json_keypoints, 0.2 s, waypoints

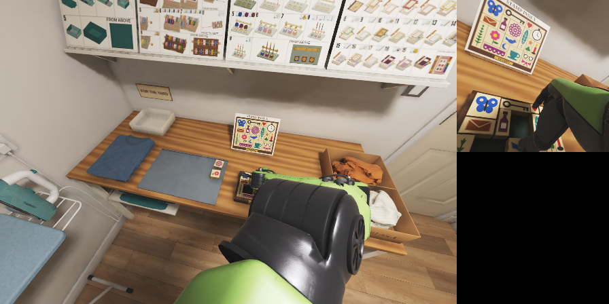R 246 -523 80, 6 -6 -100, 5 -100 7, 42, tips 15 7 125, 15 85 126, 6 44 74, -10 40 67. Base. Head -52 49. Camera 98 -61 828, 41 -52 -75, -78 -62 0
{"arm": {"points": [238.9, -515.3, 199.4, 245.1, -492.1, 77.8, 247.9, -553.9, 82.0], "thumb": [15.0, 7.4, 124.6], "index": [14.6, 85.0, 125.7], "middle": [6.3, 43.9, 74.2], "ring": [-10.0, 40.1, 66.7]}, "base": [0.0, 0.0, 0.000], "head": [-0.901, 0.851]}

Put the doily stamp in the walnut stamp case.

{"arm": {"points": [260.3, -505.0, 198.9, 277.7, -484.7, 77.9, 263.6, -545.2, 81.7], "thumb": [15.0, 8.4, 124.6], "index": [15.6, 85.0, 125.7], "middle": [6.3, 43.9, 73.2], "ring": [-10.0, 40.1, 64.7]}, "head": [-0.898, 0.851]}
